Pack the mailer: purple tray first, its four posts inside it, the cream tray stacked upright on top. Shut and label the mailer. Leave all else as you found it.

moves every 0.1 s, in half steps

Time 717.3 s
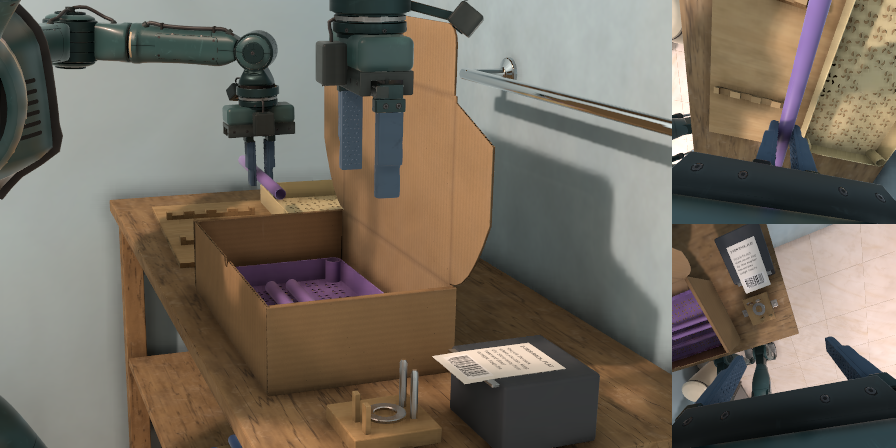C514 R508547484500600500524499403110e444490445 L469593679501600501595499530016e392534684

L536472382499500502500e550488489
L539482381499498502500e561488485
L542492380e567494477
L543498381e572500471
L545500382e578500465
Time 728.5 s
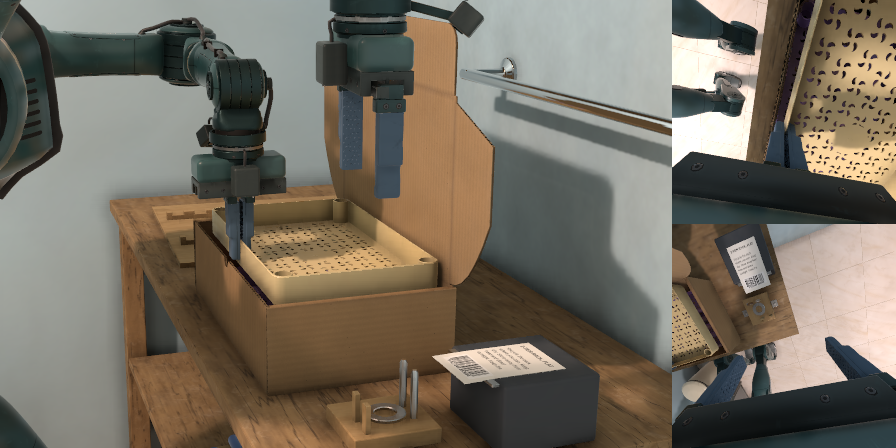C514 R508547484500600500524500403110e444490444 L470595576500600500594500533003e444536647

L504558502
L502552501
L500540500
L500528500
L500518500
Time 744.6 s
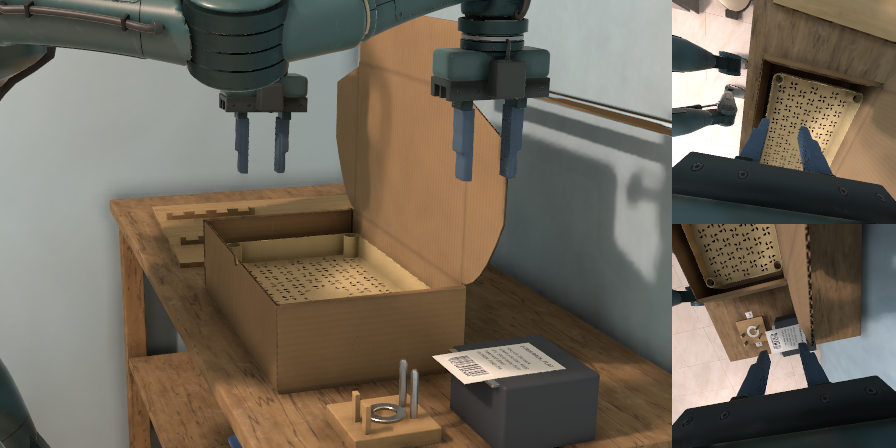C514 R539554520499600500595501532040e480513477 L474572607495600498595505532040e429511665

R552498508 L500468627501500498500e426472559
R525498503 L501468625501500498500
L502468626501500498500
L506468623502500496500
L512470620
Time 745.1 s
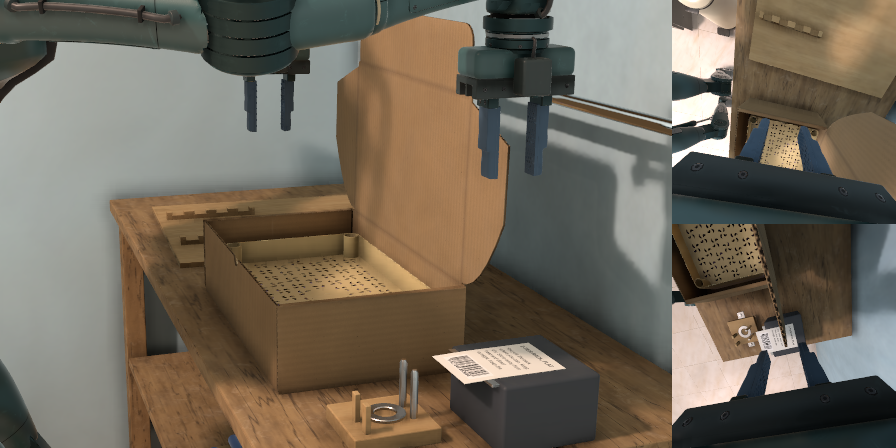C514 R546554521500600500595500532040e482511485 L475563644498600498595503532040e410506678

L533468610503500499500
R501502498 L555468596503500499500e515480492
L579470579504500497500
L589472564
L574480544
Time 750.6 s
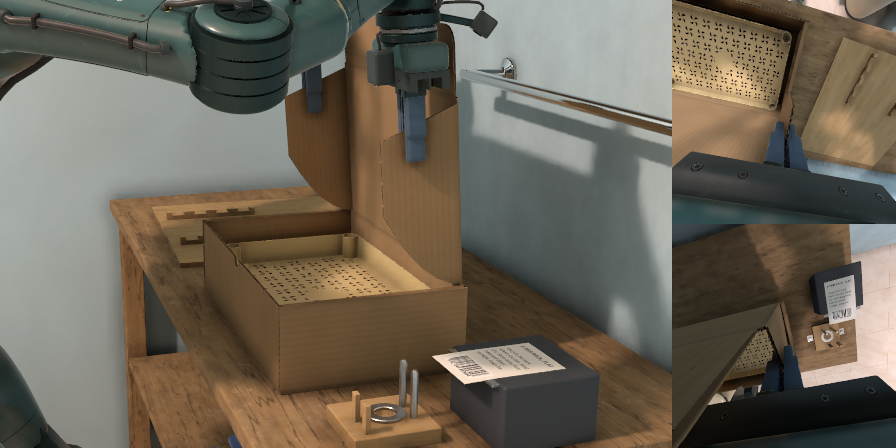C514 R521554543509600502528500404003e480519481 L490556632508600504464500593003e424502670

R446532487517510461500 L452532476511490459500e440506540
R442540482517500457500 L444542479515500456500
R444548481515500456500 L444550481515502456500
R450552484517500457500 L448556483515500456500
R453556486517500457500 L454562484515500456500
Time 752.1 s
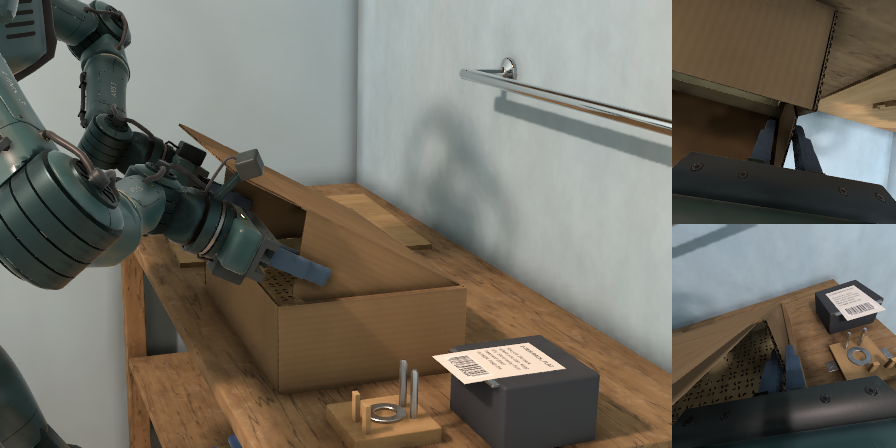C514 R498586535584546528529504405006e447547447 L467588624584547528466505594025e405531675

L500500500
hold
hold
hold
hold
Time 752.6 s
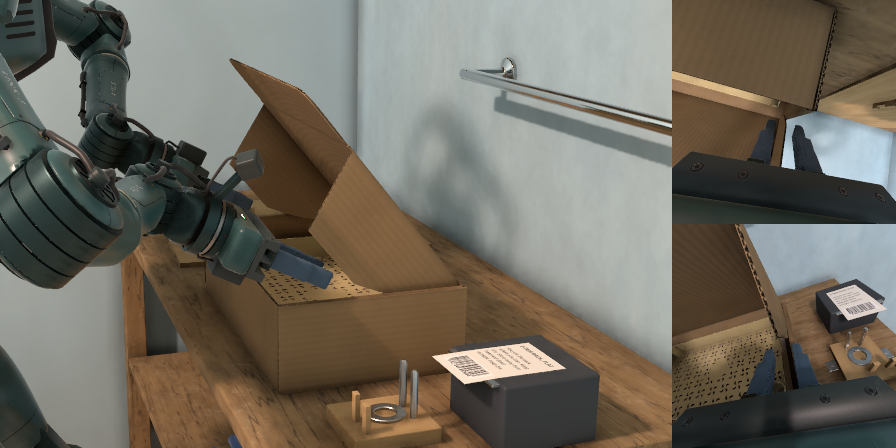C514 R498586536584547528530504405025e447546447 L467588624584547528466505594025e405531675

R504496491496496498500 L498496513503504504500
R509492478490488497500 L496492531505510507500
R514484462481474493500 L494486557510522516500
R518476451472462488517 L493482577514532525475
R519470447468456489500 L495476587518536527500
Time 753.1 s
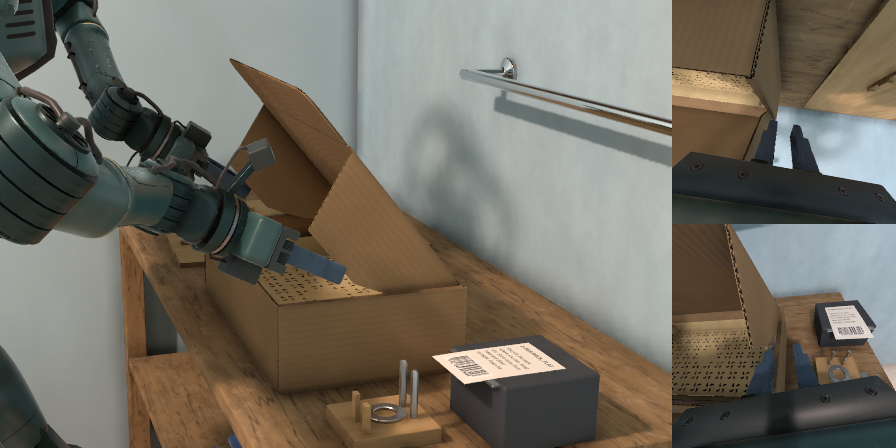C514 R501583528580547537546490412025e445535437 L466585635581555519480495598020e391519683

R519464453468454489500 L500474580516536526500
R514452467468456489500 L523470563514534525500
R512442481469456487500 L546468543513532524500
R509434491469456487500 L561466530514532522500
R506430496468456489500 L566464524514532522500
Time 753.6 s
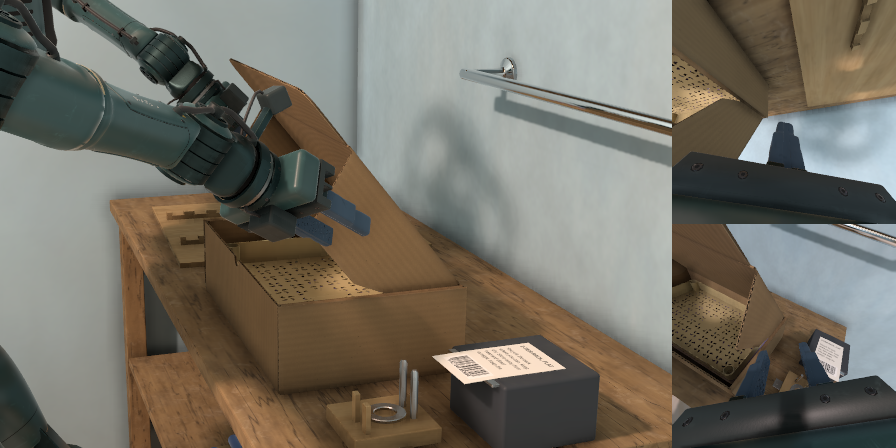C514 R505569520567553552574462444042e438515427 L474577650571571504514481597000e378507685

R505430498469458487500 L564466520514530522500
R504434500470460488500 L562470515512528521500
R504442502471462490500 L562478502514530522500
R499446506473464491500 L566482484515532523500
R495456511478468491500 L567492459516536526500
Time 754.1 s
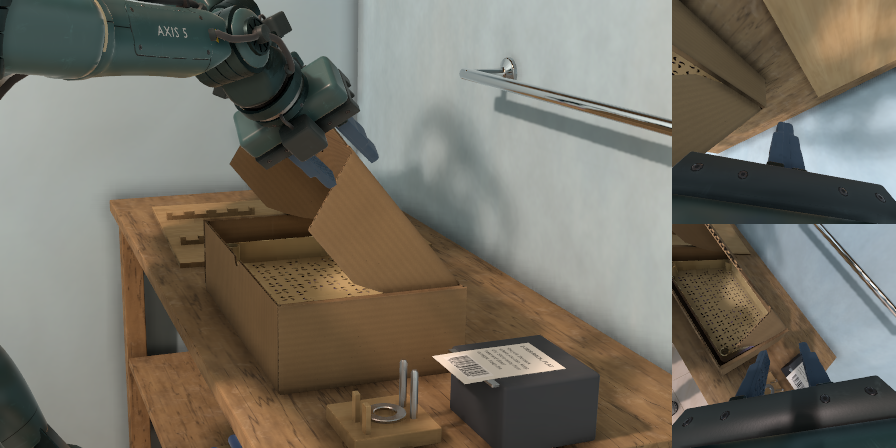C514 R505551521551563558582444489042e437508426 L493570651553585495548475584000e397498683

R491466513483474494500 L569500438519540529500
R490472515485478495500 L569508423520542532500e632480431
R489474517487480496500 L569510414520542532500e631490415
R488474519487480494500 L570510412518542531500e625504401
R488476519486482493500e522488511 L569512411518544531500e617516386
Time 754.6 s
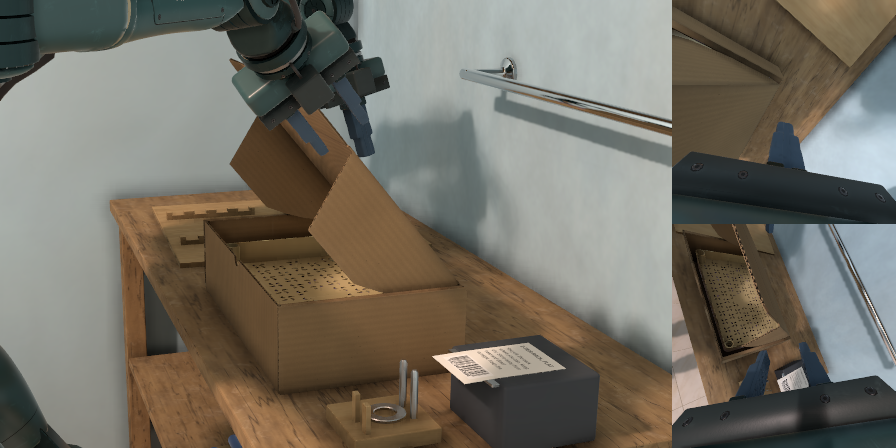C514 R502543525543568559579439513042e441507428 L512572630523597496582483554000e431494663

R487478522487482496500 L563512417517542529500e601522378
R485478530487482496500 L553512428518538527500
R475486559490488497500 L538514445512526517500
R466492597 L521518461505512507500
R458498620 L508522479
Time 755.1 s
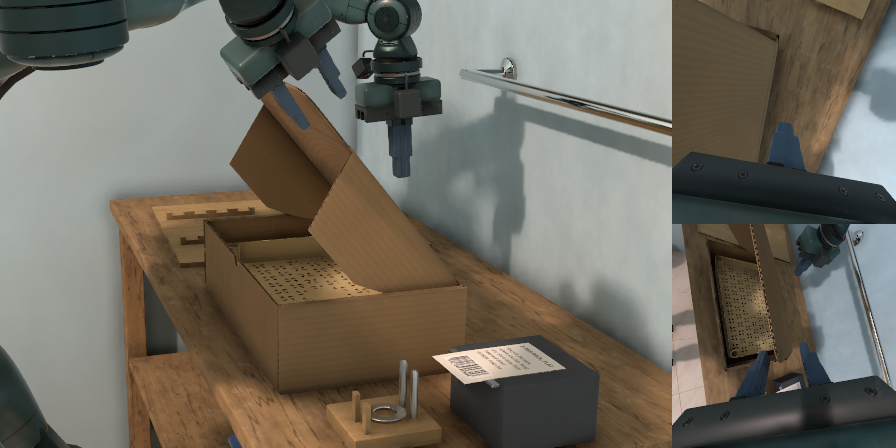C514 R496539542539572557575439526042e454505436 L522576614505600502595494531000e450501636

R455500627e599498598 L501524485
R455500627e594494611 L500524487
R456500625e584496624 L496524485
R457500624e569498635 L495522487
R457500619e553498636 L497522487
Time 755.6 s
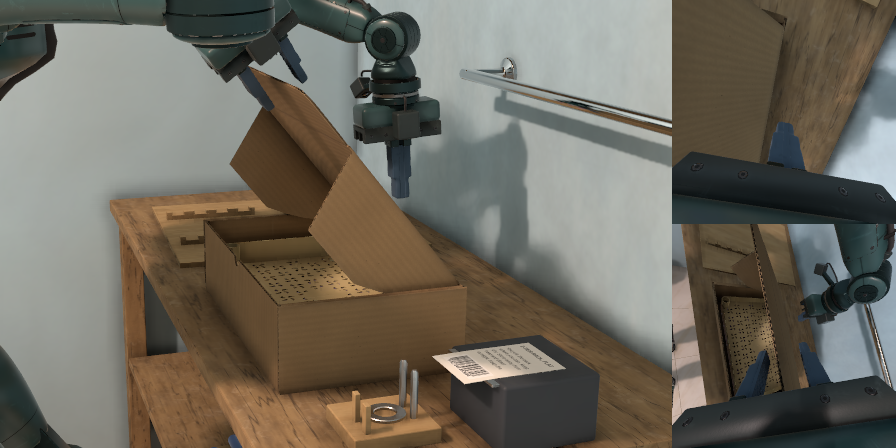C514 R485539576539572557575439526042e477504468 L522582611506600502595493532000e450505634

R464500596e534498611 L496518489
R474500565502498501460e516500577 L497512492
R488500534502498501460e506500537 L500506496
R496500513500500500464
L500500500
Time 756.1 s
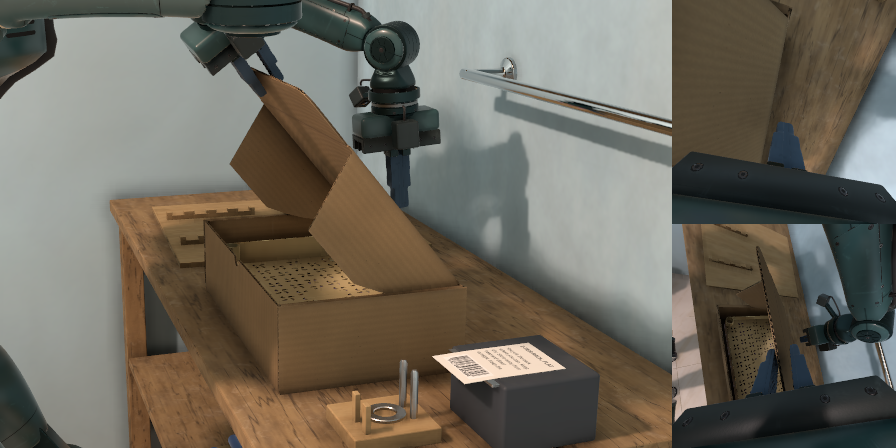C514 R480539589539572557575439526013e482504486 L521585609506600502595493532000e451506632

hold
L500500500
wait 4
R499502497
hold
R501502498
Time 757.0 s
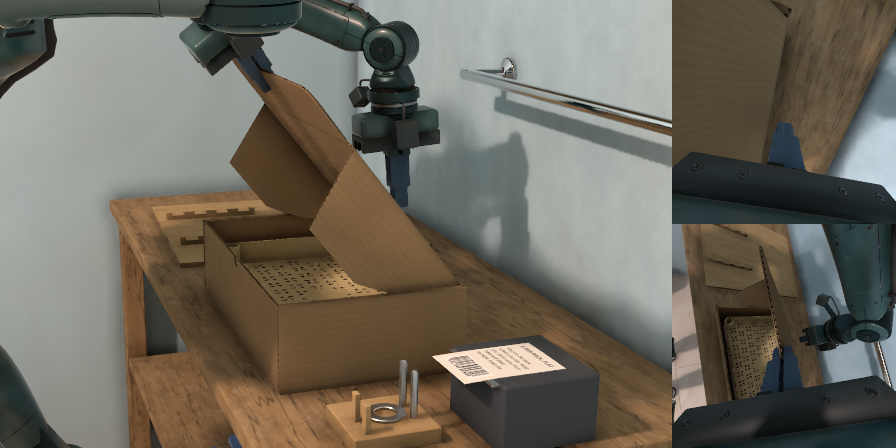C514 R480539588539572557575439525002e482504486 L521585609506600502595493532000e451506632

hold
hold
R497506496504500488500 L500506500
R496510496510500476500 L500514500
R492514494514500462500 L500520500
R491518496518498451500 L500522500
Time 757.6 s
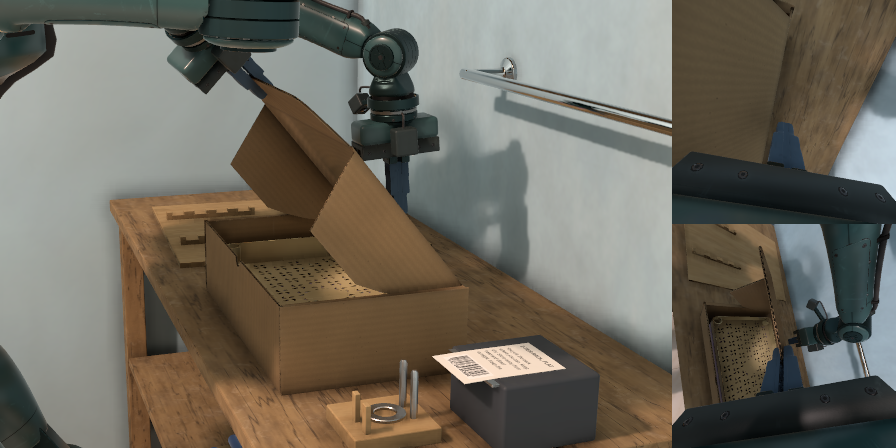C514 R479541587553558562561423521002e482507486 L521588609506600502595493532000e451508632

R490520497519498443500 L500524500
R491518500522500442500e496560518 L500524500
R495518502523500440500e494560517 L500522500
R495516502523500440500e492558516 L500522500
R497518501523500440500e488558514 L500522500
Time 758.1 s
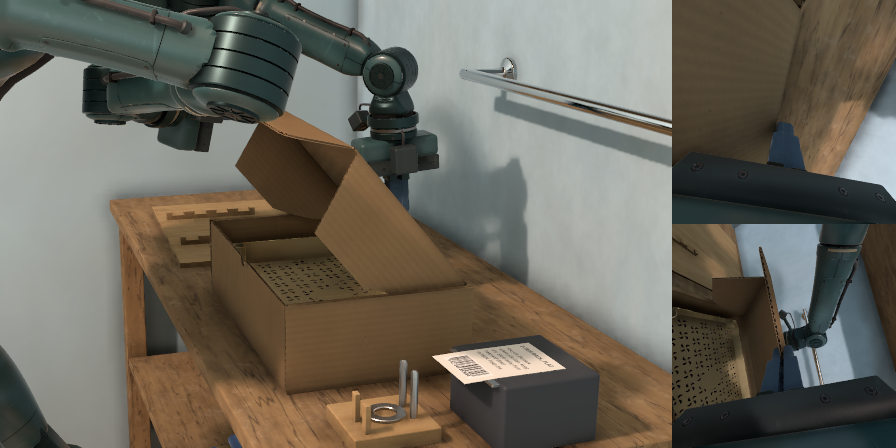C514 R477548587572514568514401505002e480522490 L521594609506600502595493532000e451512631

R501518503522500442500e488552516 L500522500
R504520502520500441500e488544521 L500516500
R505518503521500439500e488540525 L496510498
R507518504523500440500e481548520 L495504497
R509516504521500444500e478552514 L493504496
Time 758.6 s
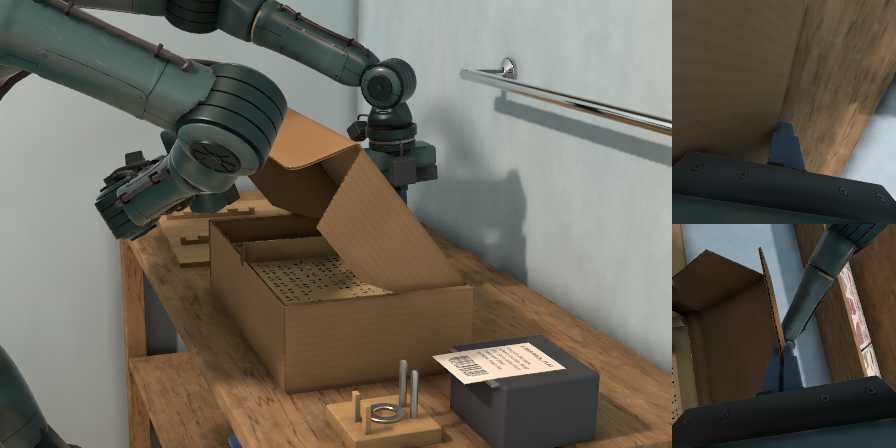C514 R478554587565464567462408488002e476535495 L521597609506600502595493532000e451514630

R508514502519500453500e478548509 L491502496
R510510503513500464500e479540505 L489502495
R512510504e486526502
R513514506501502503540e493512501 L493502496
R513524506495502520540e497506496
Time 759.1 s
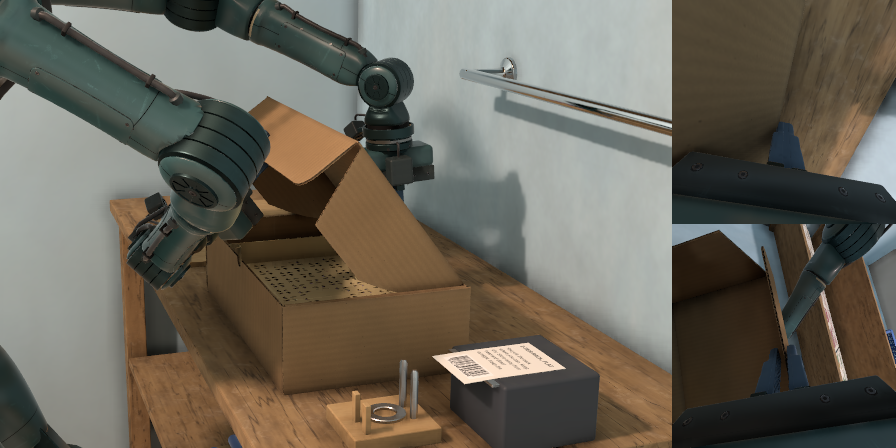C514 R480557588556448564446418481017e472544496 L519597609506600502595494532000e451513631

R511530505489500530540e499502488
R505532503486500538531e500498482 L493504496
R502532501484500541500e501496480
R496532498483500547500e503496477 L493502496502500496500
R493534496481500551500e503494477 L495502497502500492500
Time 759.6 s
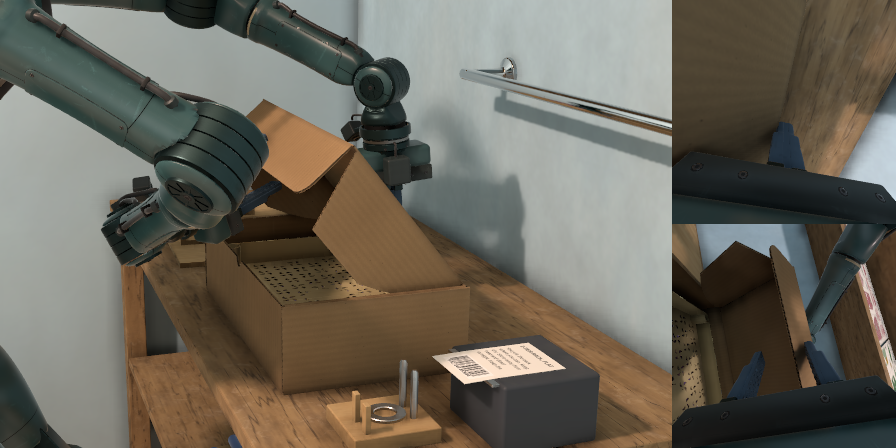C514 R480565588570477568477403492056e472544492 L519597609509600503594491532000e450512632

R487532496481500553500e503490477 L496502498503500490500
R481530493481500553500e503490479 L496502498504500487500
R476532490481500553500e504490482 L498502499506502483500
R475536492481500551500 L498502499508502479500
R473546491483498547500 L498500499509500478500
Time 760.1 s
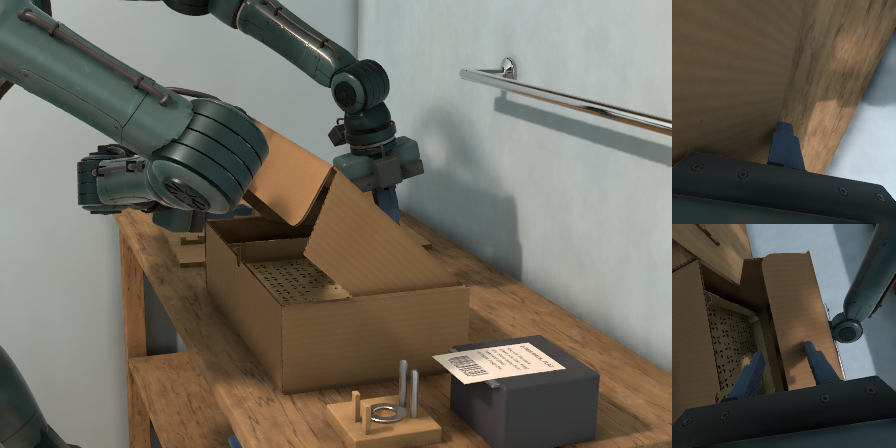C514 R473573586571520568521402507055e472542487 L520596609524597509592475531000e449508637

R471554490484498541500 L498500499508500475500e492486521
R475554492487498536500 L498500499508502475500
R479554494489500532500 L498500499508502475500e491496518
R483552494489500526500 L498500499508500475500e491506518
R487550496492500521500 L496502498507500477500
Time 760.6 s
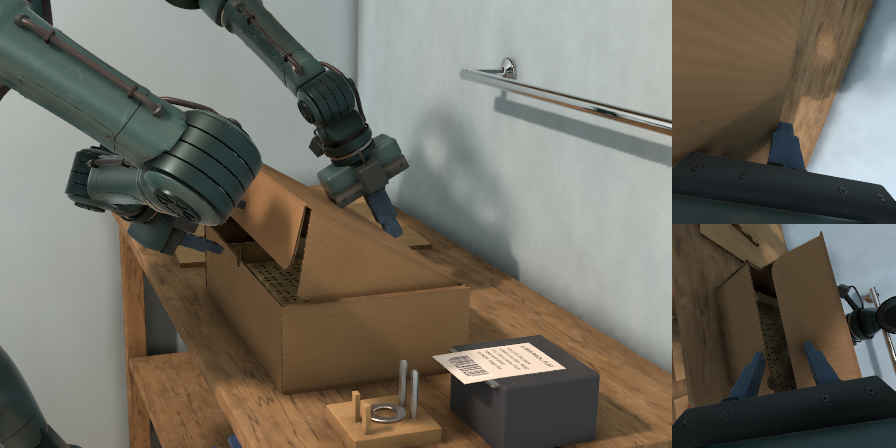C514 R467585584562542566544412515054e471545486 L520595609543589515584454529000e447506641

R491546496495500515500e496506500 L496502498506502479500
R495542497496500512500 L498502499508502479500
R496538498496500509500 L498502499507500481500e496516507
R498532499496500507500 L498504499506500483500
R500526500497500505500 L498504499505500485500e492524512
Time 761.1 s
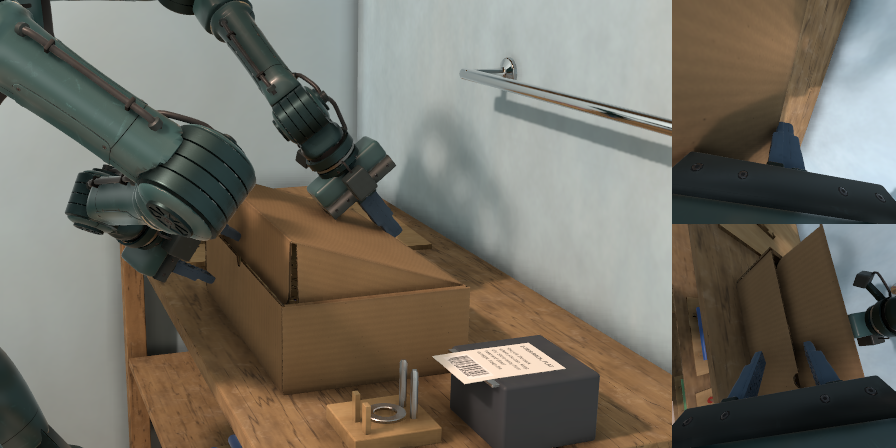C514 R465596583558549565551416518054e469548485 L520594609560578521574437525000e446508643

R500518500 L498504499505502485500
R500514500 L498504499504500487500
R500508500 L497506501504500488500
L497506501503500490500
L497508501503500495500
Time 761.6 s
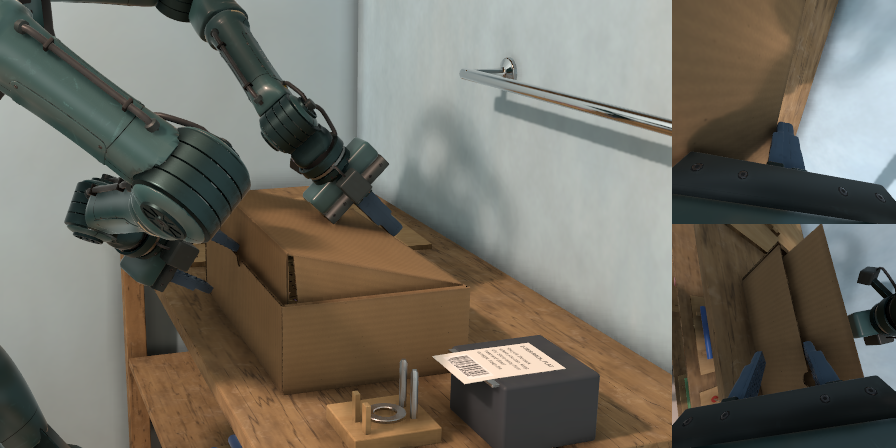C514 R464598583558550564552417518054e468549486 L520593609566571522568430523000e445511645

hold
hold
R493496496496502509500 L500508500503500495500
R483492489492506516488 L502508501504500493500
R482484469487508522500 L505508503504500488500
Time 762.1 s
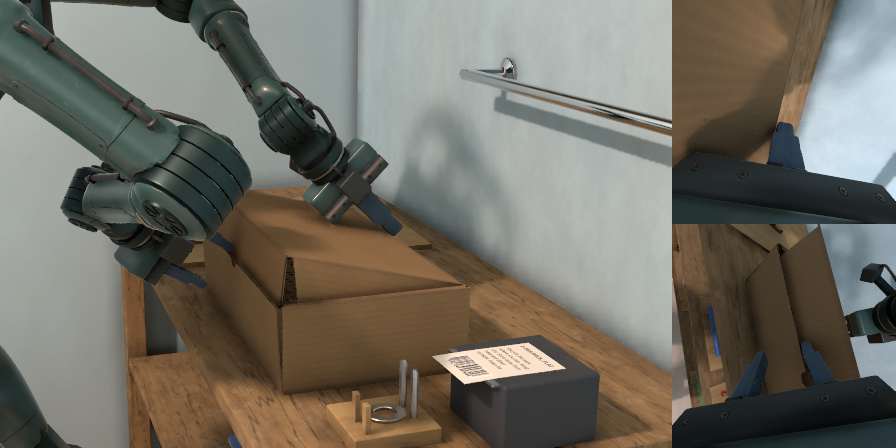C514 R462597582556556561558421520045e468548486 L520593609567570523567429523000e445511644

R489480445484508523500e514468471 L509508504505500485500
R509472415485508517500e516448436 L509506504506500483500
R533462393487508509500 L509502504506500483500
R542458383487508505500 L506504505505500485500
R545458382487508505500 L504502504505500485500
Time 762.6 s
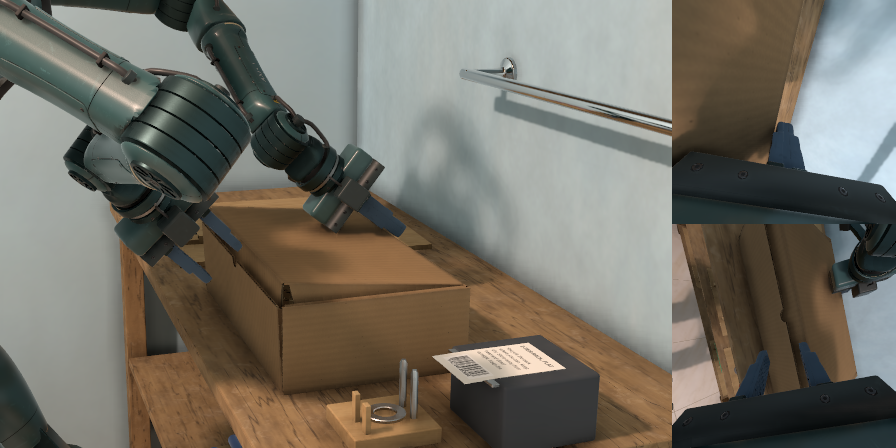C514 R468588556554570548568431524042e470534467 L522593609575562525558421520000e445514644

R550462386487508505500e465416382 L504502506506498483500
R557468390487508503500e450416388 L503502504505498485500
R570480399487508503500e443426407 L503502504506500487500
R586490407487508503500e444438428 L501500503504500491540
R598498415487508503500 L497492505502500496500
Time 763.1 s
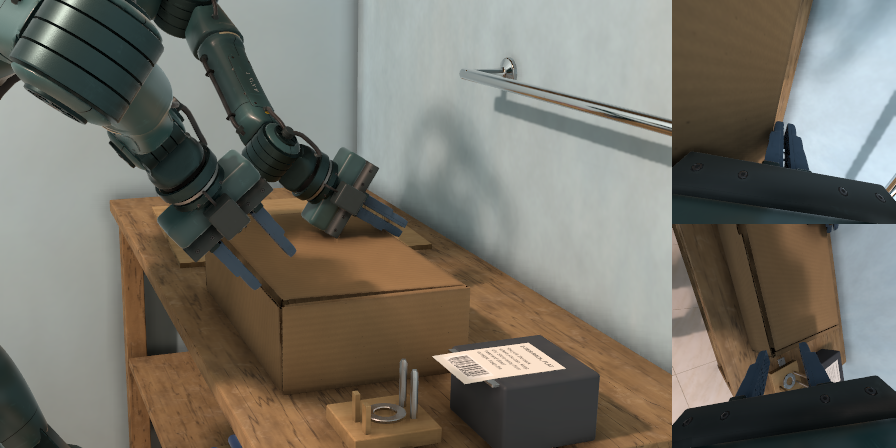C514 R487582528555576536572436526042e457514440 L522592609580554527551416517008e445517643

R603502417489508504500 L490478511499500502500
R605502418487508503500 L481452520496500507500
R604502420487508503500 L471430528495500515500
R602502421487508503500e495490497 L453430546494500521500e460420563
R595502424488508501500e505482503 L434440561492500525500e441422574
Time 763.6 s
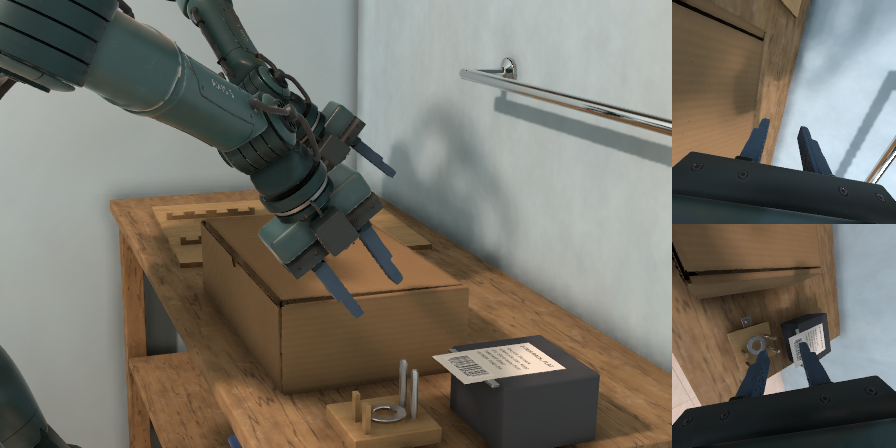C514 R514583506554581523576441528042e451508434 L513578617572565525561424521040e439504654

R571502442491506500500 L419452574490500529500e423430580
R546500465496504500500 L408458582489500530500e402452585
R520502483497502501500 L406458587489500530500e387468585
R507500495 L406460587489500530500e381478573
L407462584490500529500e378496562
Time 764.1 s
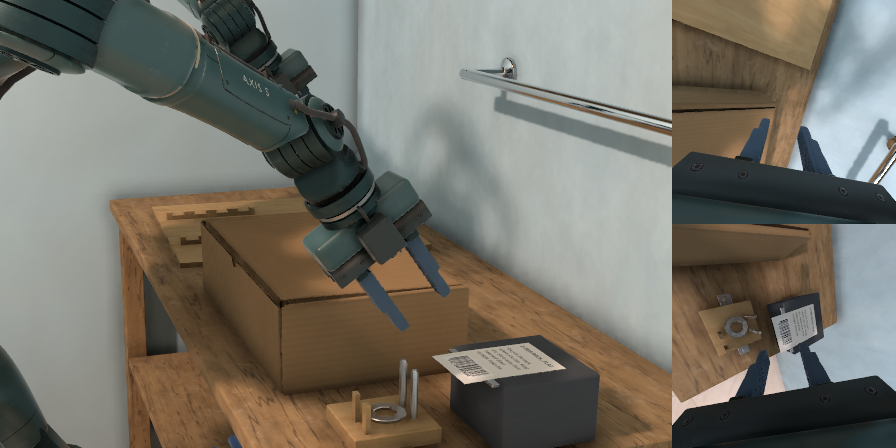C514 R523583499554582519577442528042e452505435 L489567639552584517579445527040e413492675

L411464576490500529500
L432470560494500521500
L456480539496500513500
L480492519498500508500
hold
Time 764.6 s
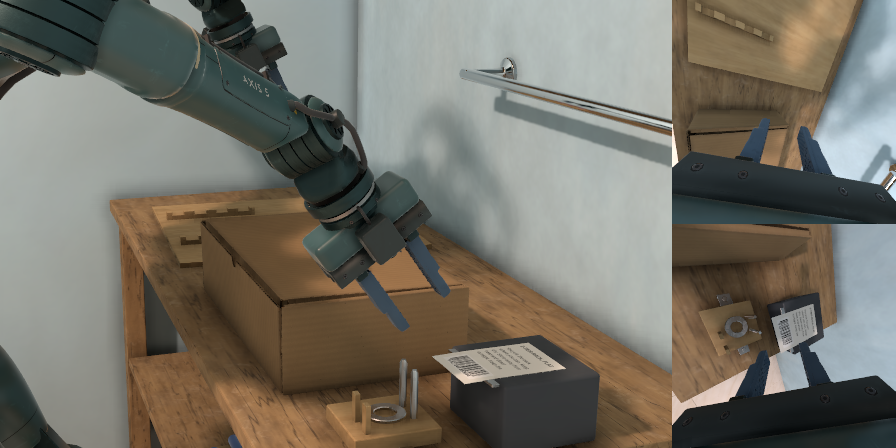C514 R523583499554582519577442528042e452505435 L476561650540591513586458529040e393493683

hold
L500500500
hold
hold
hold
R499500502
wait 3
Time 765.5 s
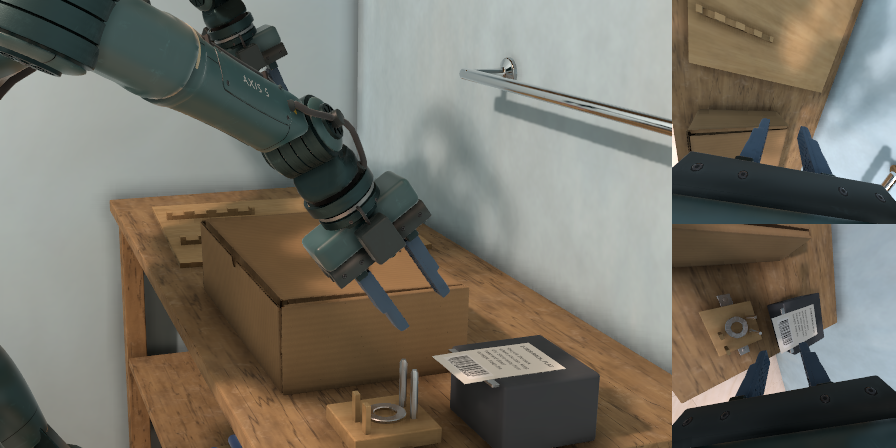C514 R523583499554582519577442528042e452505435 L476561650540591513586458529040e394493683

R508510502
R517522502
R532540503
R540552504
R539552506
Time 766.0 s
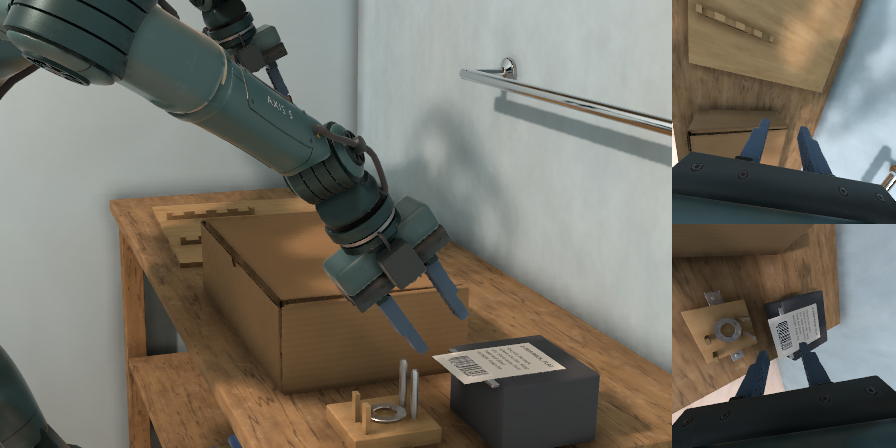C514 R529591500554582519577442528042e458508440 L476561650540591513586458529040e394493683

R535546506500502500500
R528540507
R521532506
R517516506
R515500505
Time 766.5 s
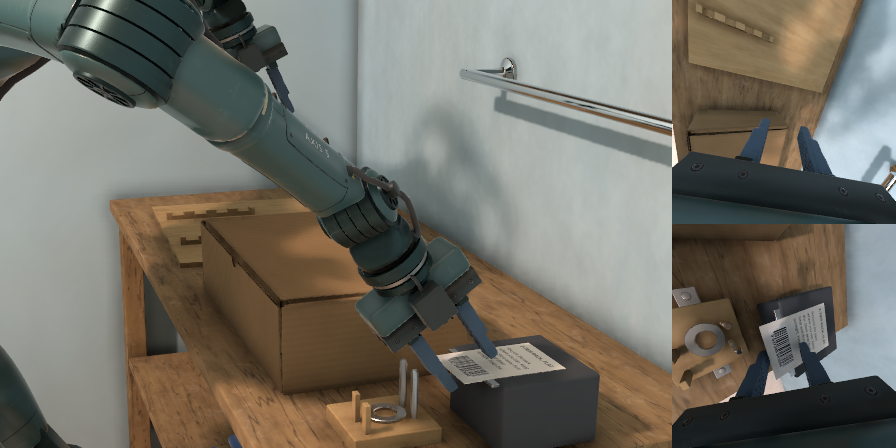C514 R536600502554582519577442527042e464512447 L476561650540591513586458529040e394493683

R513486504
R512478504500500500460
R508482502500500500460
R506488501501500498462
R503498499
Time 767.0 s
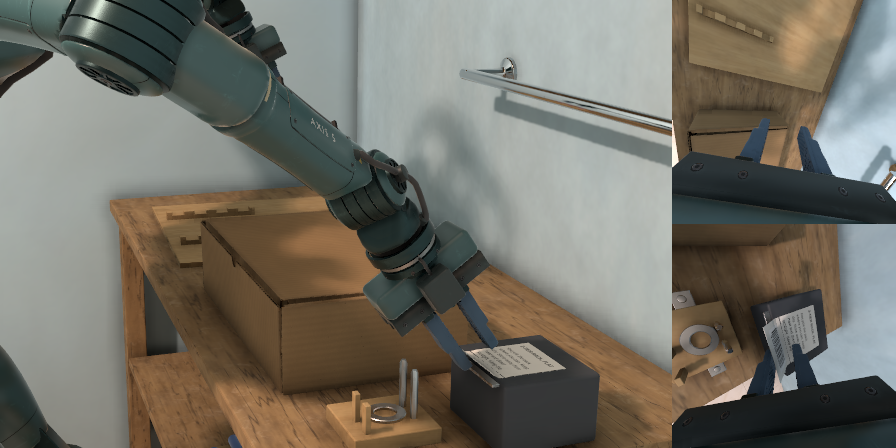C514 R538596502554582519577443527019e464510447 L476561650540591513586458529040e394493683

R500502500
hold
R498498499
R500498500
hold
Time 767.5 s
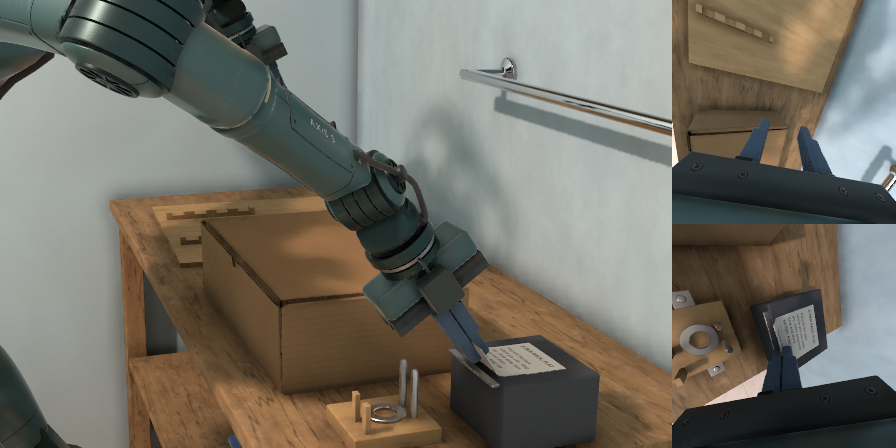C514 R537596502554582519577442527000e464511446 L476561650540591513586458529040e394493683

R502494501
R504484502
R507470504
R512460504
R515452505
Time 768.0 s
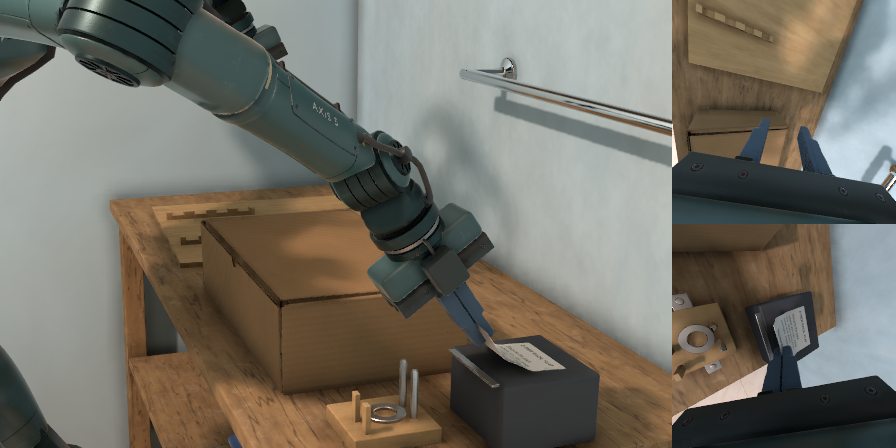C514 R539590503554582519577442527000e464508446 L476561650540591513586458529040e394493683

R517446506e504472502
R519440512
R514438522
R489440546500500496500
R463444571502500492500
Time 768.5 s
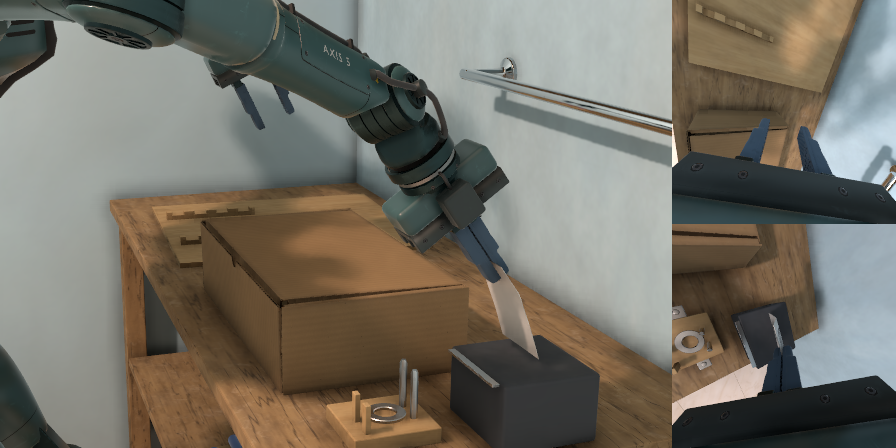C514 R541574508555581519576441527000e464502447 L476562650540591513586458529040e394492683

R444466591503500490500
R439488601504500491500e527500536
R435502604504500493500
R432500605502500492500
R432500605504500491500
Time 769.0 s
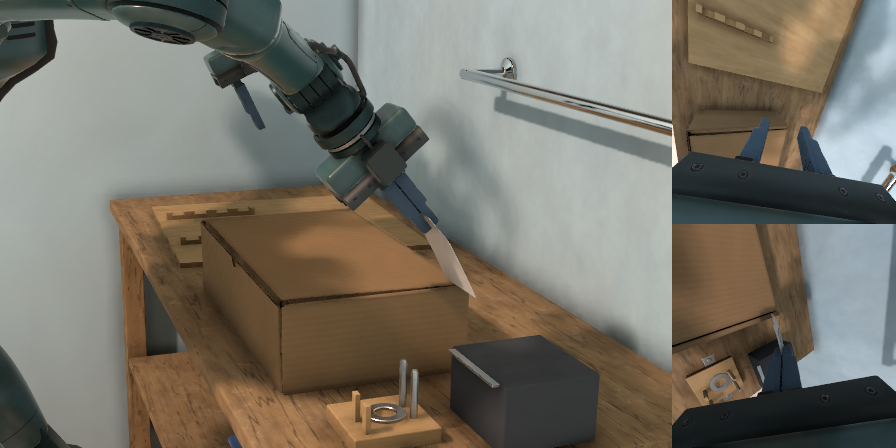C514 R525570535562576521571435525000e471502456 L476561650540591514586458529040e394493683

R432500605504500491500
R433500603504500491500e539518593
R432500605504500491500e536514603
R432500605502500492500
R433500603502500492500
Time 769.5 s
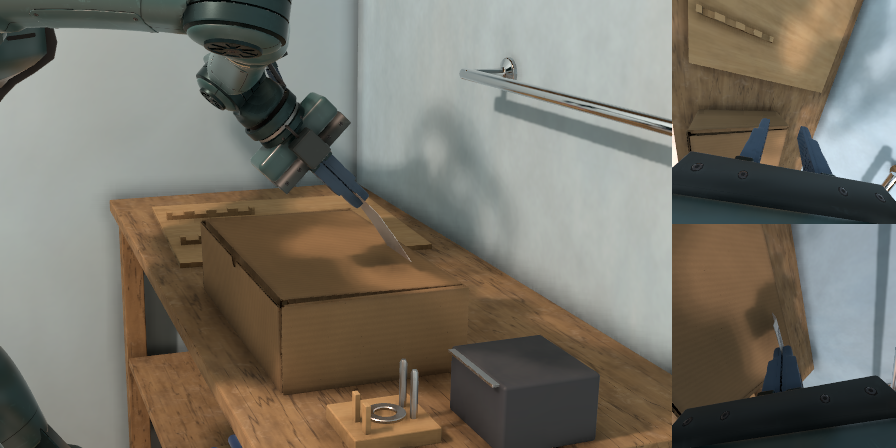C514 R507570563568569523565428523000e481508481 L476561650540591514586458529040e394493683

R437500600504500491500
R441500591504502491500
R456498570e497516583
R472500544502500496500e496504554
R488502521 L500500500
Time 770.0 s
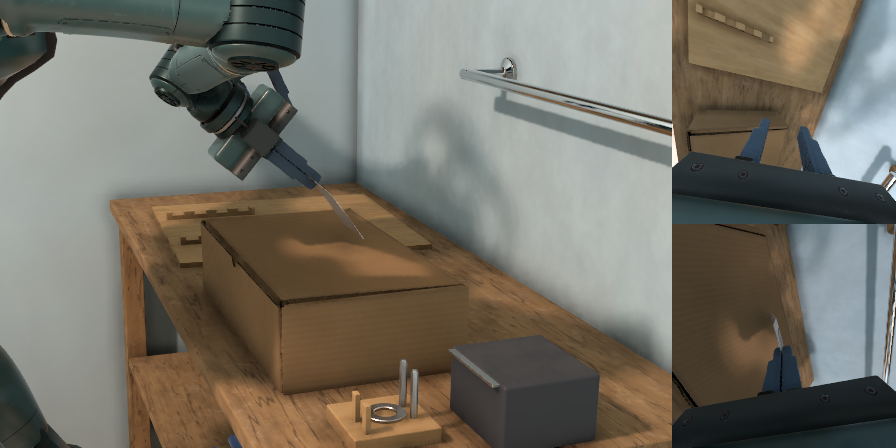C514 R494570584573564524561423520000e482513505 L476561650540591513586458529040e394493683

R496502507
hold
hold
R500516500
R498532499
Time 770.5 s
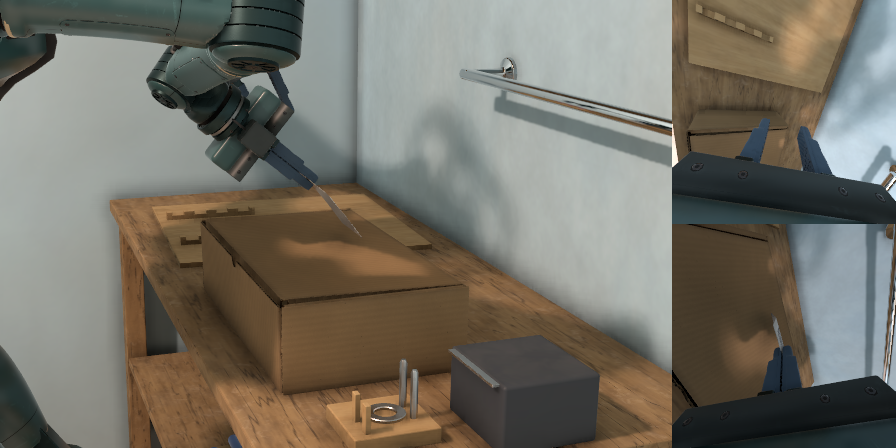C514 R494570585573564525560423520000e482514506 L476561650540591513586458529040e394493683

R489536495
R479532492
R473534491
R477534493
R481536493
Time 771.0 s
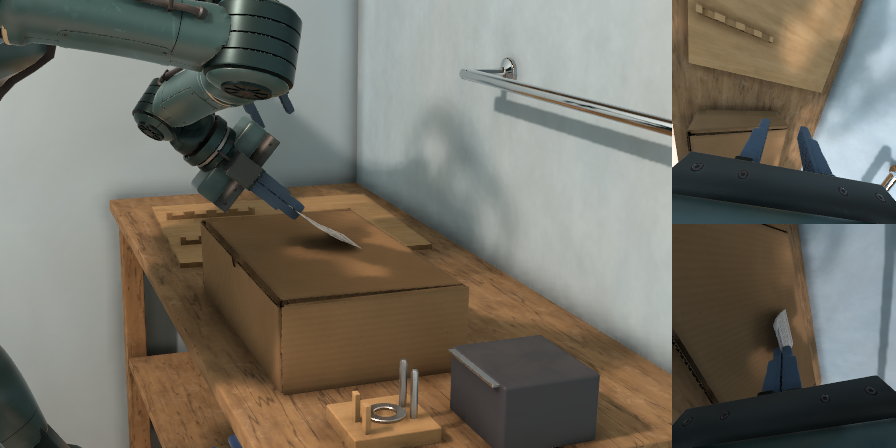C514 R489580584573564525560423520000e480520507 L476561650540591513586458529040e393493683

R487534496
R490528497
R495522497499500502500
R500514500
R502506501500500500514
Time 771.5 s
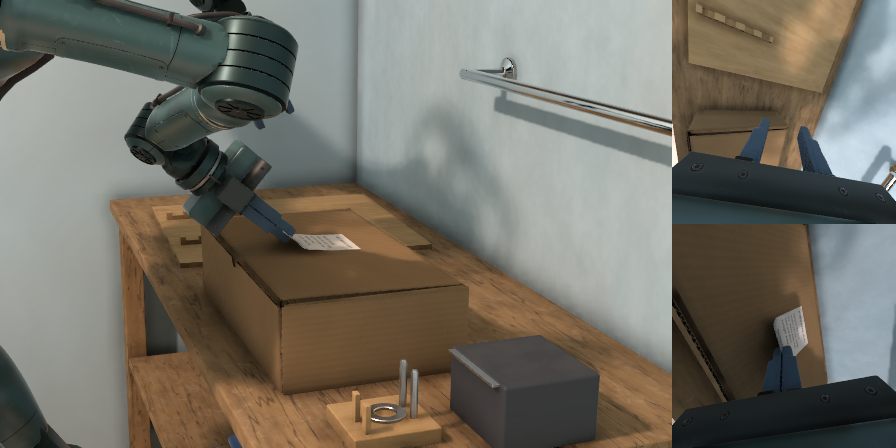C514 R487587583572564525561424521000e479525508 L476561650540591513586458529040e393493683

R504502502
hold
hold
R496498498e501494503
R487488494e502488505
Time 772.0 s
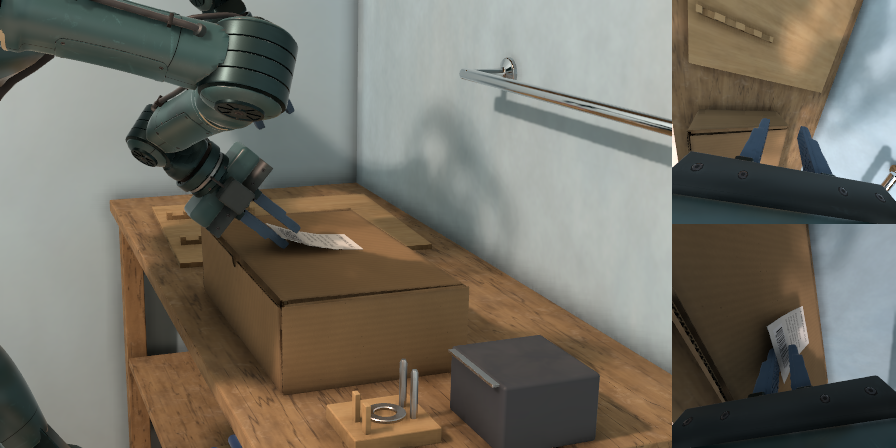C514 R487588583573564525561423521014e479525508 L476561650540591513586458529040e394493683

R476478490e502492501
R470472489e502492501
R470474489499500502500
R485484495495500515500
R504496502488500528486
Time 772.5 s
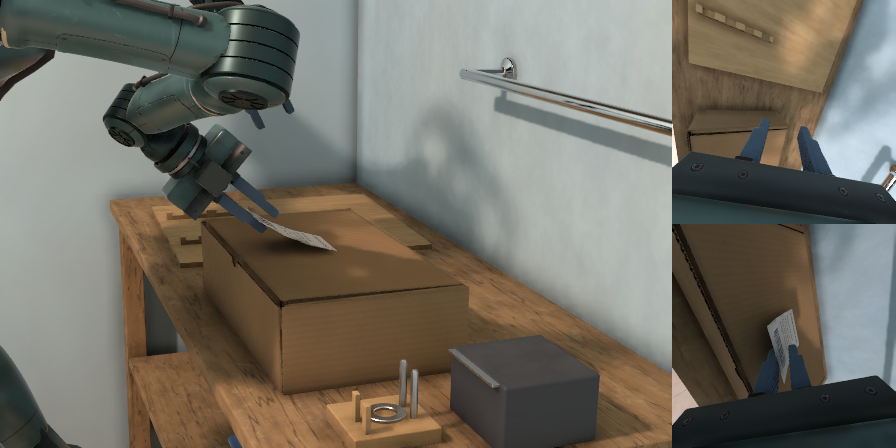C514 R480582581571566525562424521014e480522507 L476561650540591513586458529040e393493683

R523512507487500536500
R532526511486500538500
R532538511488500539500
R524544510489500535500
R512542504494500521500
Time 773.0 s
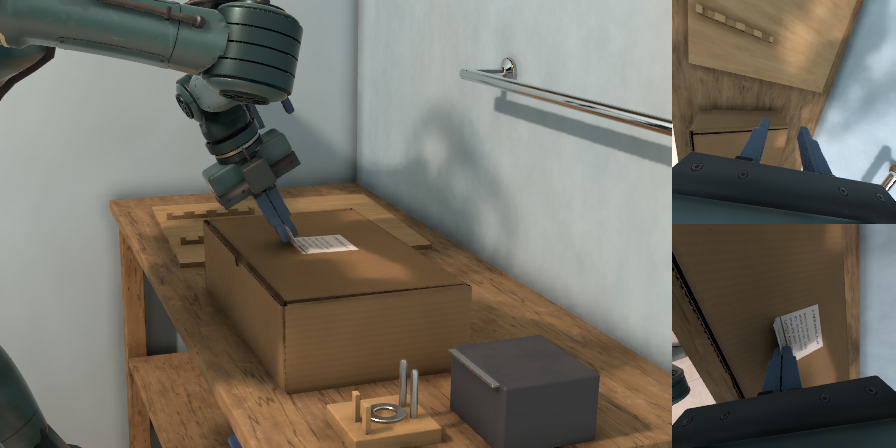C514 R487589583543589514584455529000e480521505 L476561650540591513586458529040e394493683

R504534502
R501530498
R501526498
R511512501
R522498504
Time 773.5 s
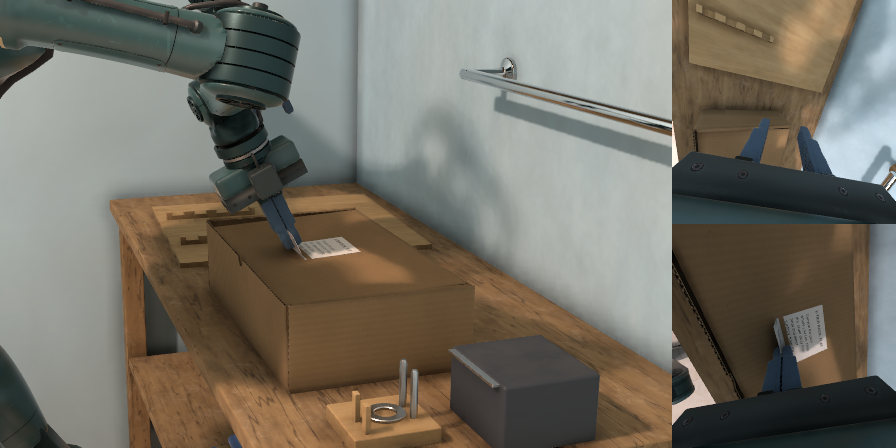C514 R488591584541590515585456529000e480522505 L476561650540591514586458529040e394493683

R543496512e502486510
R551498519
R536510513
R513522504
R501524498
